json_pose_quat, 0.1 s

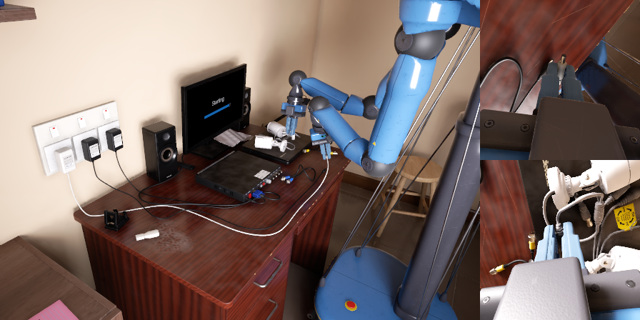R 526 -63 98, -6 22 -97, 100 4 -6, 11. L 338 -12 68, -18 -26 -95, -84 -47 28, 8. Base. Camera -55 1230 708, 48 -74 -48, -83 -56 3
{"right": {"position": [0.526, -0.063, 0.098], "rotation": [0.101, -0.690, -0.714, -0.057], "gripper": 0.011}, "left": {"position": [0.338, -0.012, 0.068], "rotation": [0.158, 0.856, -0.491, -0.012], "gripper": 0.008}, "base": [0.000, 0.000, 0.000]}

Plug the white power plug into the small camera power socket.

{"right": {"position": [0.519, -0.062, 0.103], "rotation": [0.131, -0.783, -0.606, -0.051], "gripper": 0.000}, "left": {"position": [0.353, -0.007, 0.075], "rotation": [0.218, 0.898, -0.381, -0.029], "gripper": 0.000}}
